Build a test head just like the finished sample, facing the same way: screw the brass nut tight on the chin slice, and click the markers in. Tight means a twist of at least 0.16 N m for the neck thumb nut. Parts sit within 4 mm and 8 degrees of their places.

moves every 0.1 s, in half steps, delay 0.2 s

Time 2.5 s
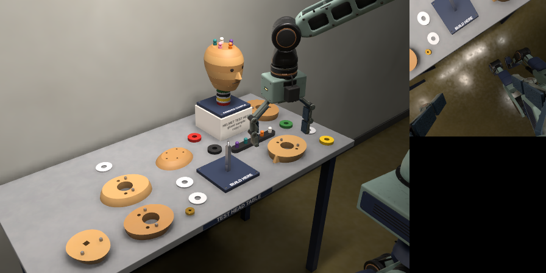C530 R548640482503600500594497535138e626536468

hold
E490500
E467501
E442501
E430501
E441501
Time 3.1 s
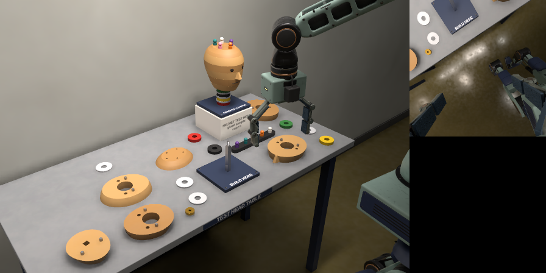C530 R548640482503600500594497535138e626536468

hold
hold
hold
hold
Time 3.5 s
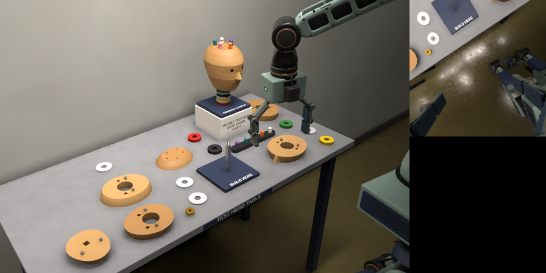C530 R548640482503600500594497535138e626536468

hold
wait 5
Re501500510
hold
hold
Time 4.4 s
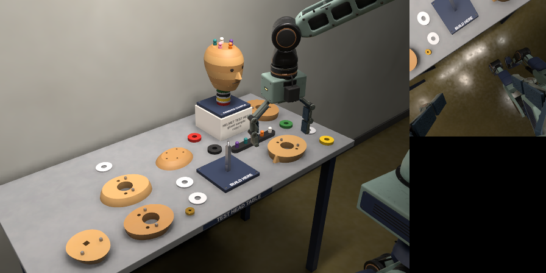C530 R548640482503600500594497535138e626536468

hold
hold
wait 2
B502502500
B504506500
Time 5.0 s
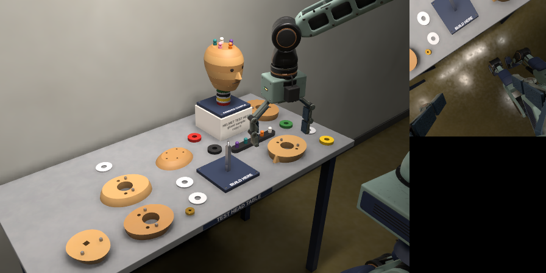C530 R548640482503600500594497535138e626536469

B507511500
B510515500
B513518500
B515521499
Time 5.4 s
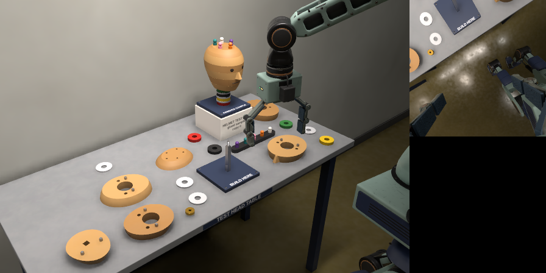C530 R544639482503600500594497535138e623536470

B517524499
B519527500
B521530500
B523532499
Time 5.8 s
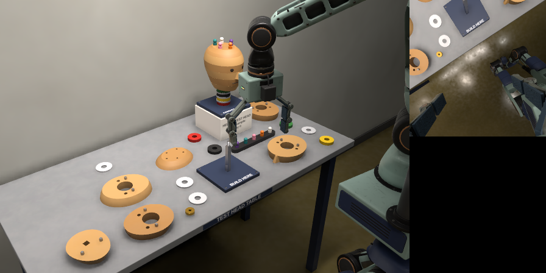C530 R532639484503600500594497535138e612536471

B524534499
B525536500
B526538500
B526538499
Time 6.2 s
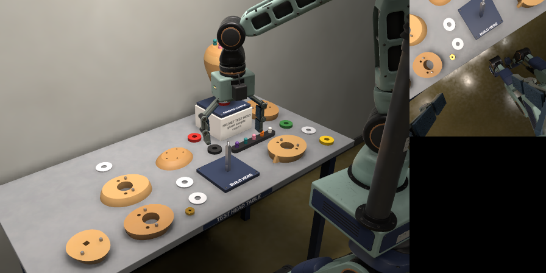C530 R515639486503600500594497535138e595536473

B527538499
B527538500
B526537500
B525536499
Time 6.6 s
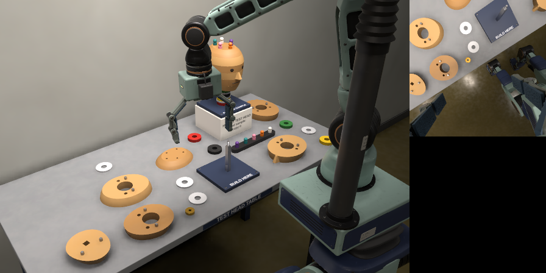C530 R494640488503600500594497534138e575536475

B524534499
B523532500
B521531500
B519528499
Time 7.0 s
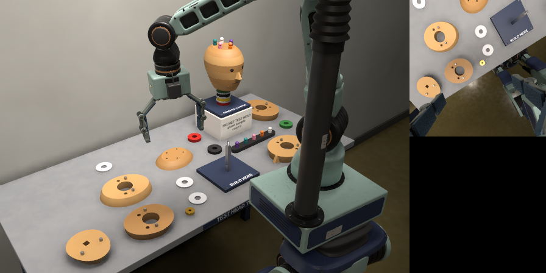C530 R475640490503600500594497534138e556536477

B517525499
B516522500
B513518500
B510515500
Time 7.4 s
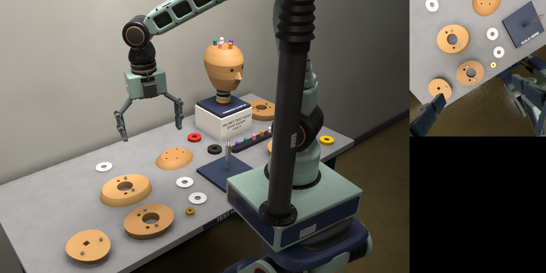C530 R461640492503600500594497534138e541536478

B507511500
B505507500
hold
hold
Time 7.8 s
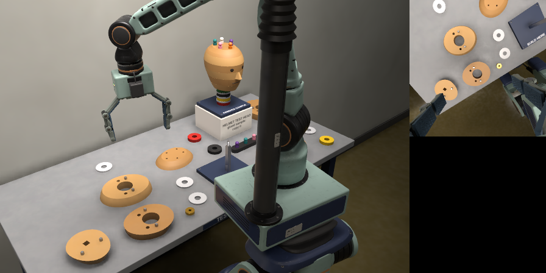C530 R454640492503600500594497534138e532536479

hold
hold
hold
R507514526
R516528553500502500500
